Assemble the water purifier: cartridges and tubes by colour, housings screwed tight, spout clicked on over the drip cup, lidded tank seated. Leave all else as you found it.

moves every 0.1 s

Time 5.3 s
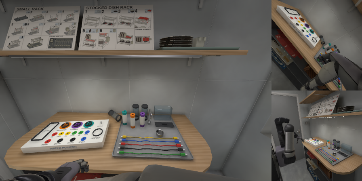C520 R453587285500600501500499600080t513490603i518589604m503590605r489590602e525519246 E500520

hold
R500497500
R500490500e500491500
R500480500e500482500
R500471500e501474500
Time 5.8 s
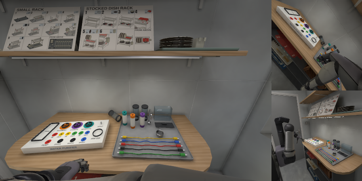C520 R453586285500600501500499600080t513490603i518589604m503590605r489590602e525519246 E500520

R500468500e501472500
R500469500e501472500
R499472500e500472500
R499479500e498473500
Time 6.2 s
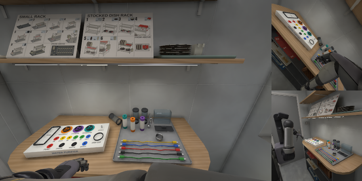C520 R454585285500600501500499600080t513490603i518589604m503590605r489590602e525519246 E500520

hold
hold
hold
hold
hold
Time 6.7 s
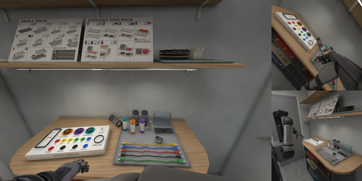C520 R453587285500600501500499600080t513490603i518589604m503590605r489590602e524519246 E500520

B502503502
B506510506
R499500501 B511519512
B517527518
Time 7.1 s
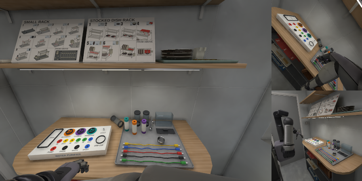C520 R453586285500600501500499600080t513490603i518589604m503590605r489590602e523519246 E500520

B522535524
B526543528
B529549532
B531554536
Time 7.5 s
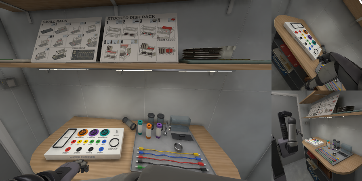C520 R453587285500600501500499600080t513490603i518589604m503590605r489590602e524519246 E500520

B533558539
B535562540
B537564541
B537564542
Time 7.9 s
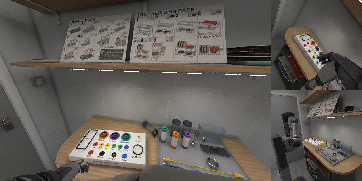C520 R453587285500600501500499600080t513490603i518589604m503590605r489590602e524519246 E500520

B536562541
B535560540
B533557537
B531552534
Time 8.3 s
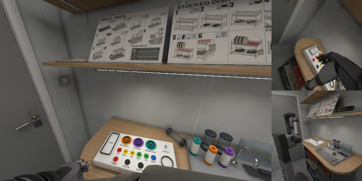C520 R453587285501600501500499600080t513490603i518589604m503590605r489590602e525519245 E500520

B528546531
B524540527
B519533522
B514524516
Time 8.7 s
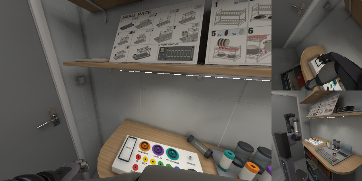C520 R454587284501600500500500600080t513490603i518589604m503590605r489590602e525519245 E500520

B510515510
B505507505
hold
hold
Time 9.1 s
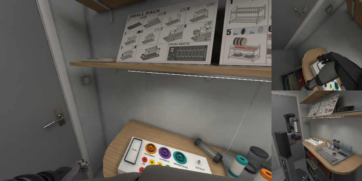C520 R454587284501600501500499600080t513490603i518589604m503590605r489590602e525519245 E500520

hold
hold
hold
hold
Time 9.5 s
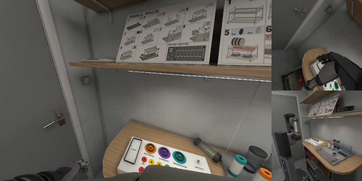C520 R453587285500600501500499600080t513490603i518589604m503590605r489590602e525519246 E500520

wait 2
Rr500499500
Ri501500500r500485501
Ri502500500m501500500r501459492
Rm502500500r502447467
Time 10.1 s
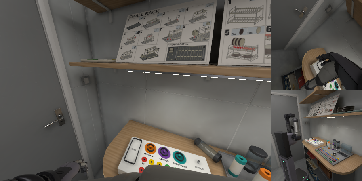C520 R453587285500600501500499600080t513490603i519589604m504590605r490571603e525519246 E500520

Rr502463457
Rr502485466
hold
Rr500499494
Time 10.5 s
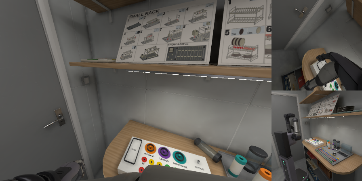C520 R453587285500600501500499600080t513489603i520589604m505590605r492533560e525519246 E500520

R500500501r500500496
R503502510
R507503523
R512506542e502502510
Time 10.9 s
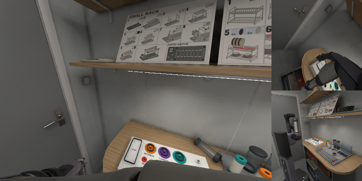C520 R454587287501600501500499600080t513489603i520589604m505590605r492533556e525519247 E500520

R517508558e505505522
R522510569e514511542
R527512574500501500500e520516553
R534515575501503500500e522518549
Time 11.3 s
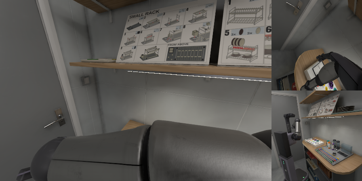C520 R460590307500600500500500600080t513489603i520589604m505590605r492533556e528522258 E500520

R541516573501505499500t500503501i500495501m500497500e520516538
R549517566502507499500t500505501i500492501m500495500e521513527
R556516558502510498500m500495500e522510520
R564518549502512498500t500506500m500495500
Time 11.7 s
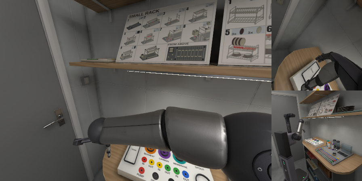C520 R475595329501600501507499600077t513494604i520581605m505585605r492533556e535527268 E500520

R569518541502514498500t500502500m500499500
R574519533502516498500t500511502i500495501m500495501r500500499e526503504
R577518526502517497500t500501500i500499500m500497500e526502501
R579518521502518497500t500509501i500496501m500496500e526503500
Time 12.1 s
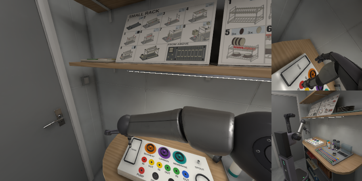C520 R498601341504600503523497597066t513501605i520578606m505581606r492534555e543528270 E500520

R579518518502519496500t500515500i500493501m500493500r500500498e524503500
R579519517502519496500t500497500i500502500m500501500r500500501e521505501
R579519517501520495500t500492499e518506504
R579519518500520493500i500506499e515509508
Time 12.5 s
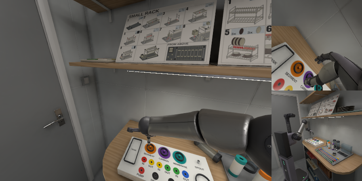C520 R523607347508600503543494590063t513503606i520578606m505579606r492533555e551529271 E500520

R579518518500521492500e512511512
R579518518499521490500e509514516
R579519518498521489500e506518519
R578519518497522488500e504522524
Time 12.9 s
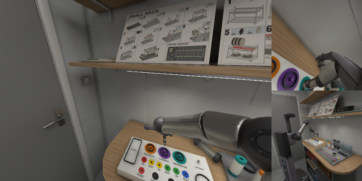C520 R549613353518598499561490578069t513499605i520581606m505581605r492533556e554534275 E500520

R578519519496523487500e502528528
R578518519496523486500e502533531
R579518519496523485500e502540533
R579518519495523485500e503548534
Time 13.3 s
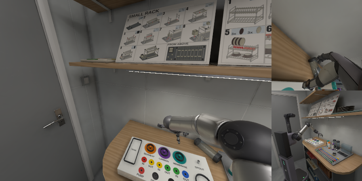C520 R575619359530595488577483561070t513498605i520581606m505581605r492534556e555543284 E500520

R578519518495523485500e503558535
R574522516496521486500e504566534
R567525514497519487500e504574529
R551525508498514490500
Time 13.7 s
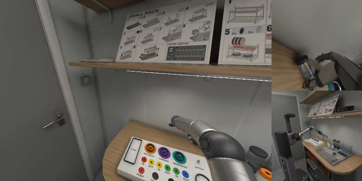C520 R600626364539589475587474542070t513498605i520581606m505581605r492534556e557563295 E500520

R534523503
R518516499499504497500
hold
R502503498
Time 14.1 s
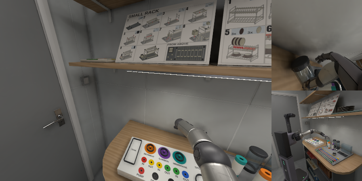C520 R609632365541586470588470536070t513498605i520581606m505581605r492534556e558576298 E500520

hold
hold
hold
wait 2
R498497499
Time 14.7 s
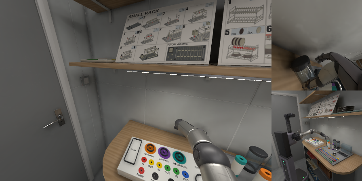C520 R609633365542586470588470535070t513498605i520581606m505581605r492534556e558577298 E500520

hold
hold
hold
hold
E493504
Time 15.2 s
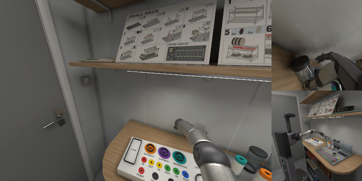C520 R609633365542586470588470536070t513498605i520581606m505581605r492534556e557576298 E500520

E472516
E439535
E405555
E382568
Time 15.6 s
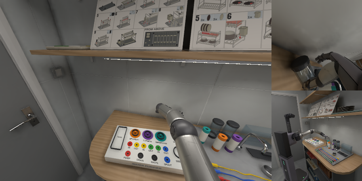C529 R571629388548586481577470556070t513498605i520581606m505581605r492534556e538573311 E486528

E375572
E387565
E416549
hold
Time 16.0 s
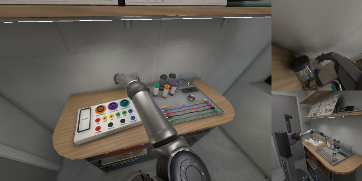C543 R495623405551586504545470584070t513498605i520581606m505581605r492534556e498567321 E460543

hold
hold
hold
hold
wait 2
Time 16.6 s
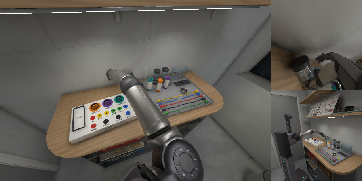C545 R487623405551586506541470586070t513498605i520581606m505581605r492534556e494566321 E457545

R503509500501499501500
R505520501501498501500t500504500i500497500m500496500
R508527501501498501500i500496500m500495500
R509526501t500504500
